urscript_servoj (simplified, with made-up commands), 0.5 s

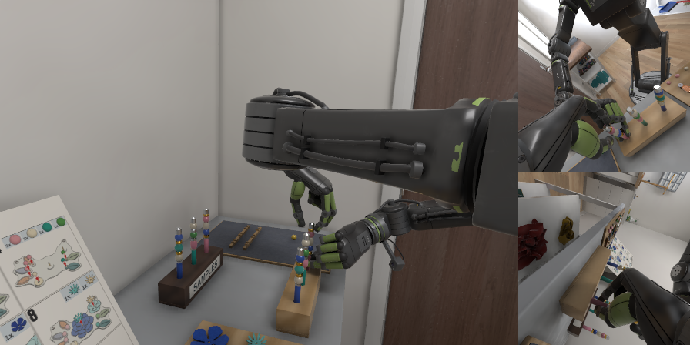R joints 69 -4 -96 41 -18 49 3, 534 216 69, 46 81 -37, -87 50 1, 0, tips 16 35 124, 16 55 126, 7 45 62, -10 43 56, -22 41 51. L joints 90 30 -95 47 128 -98 -107, 544 218 154, 0 0 -100, 57 82 0, 21, tips 14 -29 124, 24 -65 125, 6 -65 125, -10 -41 58, -22 -40 54. Torso joints 473. Base. Camera -65 479 404, 95 -22 -21, -22 -97 3
right: servoj([1.2013, -0.0631, -1.6743, 0.7131, -0.3103, 0.8604, 0.0600])
right: rq_move(254)
right: set_thumb([0.016, 0.035, 0.124])
right: set_index([0.016, 0.055, 0.126])
right: set_middle([0.007, 0.045, 0.062])
right: set_ring([-0.010, 0.043, 0.056])
right: set_little([-0.022, 0.041, 0.051])
left: servoj([1.5687, 0.5184, -1.6542, 0.8135, 2.2381, -1.7070, -1.8646])
left: rq_move(200)
left: set_thumb([0.014, -0.029, 0.124])
left: set_index([0.024, -0.065, 0.125])
left: set_middle([0.006, -0.065, 0.125])
left: set_ring([-0.010, -0.041, 0.058])
left: set_little([-0.022, -0.040, 0.054])
set_torso([0.473])
set_base([0.000, 0.000, 0.0000])

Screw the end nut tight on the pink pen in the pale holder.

right: servoj([1.2068, -0.0568, -1.6740, 0.7235, -0.3100, 0.8573, 0.0663])
right: set_thumb([0.019, 0.050, 0.119])
right: set_index([0.019, 0.040, 0.120])
right: set_little([-0.021, 0.041, 0.051])
left: servoj([1.6644, 0.8836, -1.7708, 1.4374, 2.1146, -0.9804, -0.8521])
left: set_index([0.024, -0.064, 0.125])
left: set_middle([0.006, -0.064, 0.125])
left: set_ring([-0.010, -0.042, 0.064])
left: set_little([-0.021, -0.039, 0.059])
set_torso([0.470])
set_base([0.000, 0.000, -0.0001])
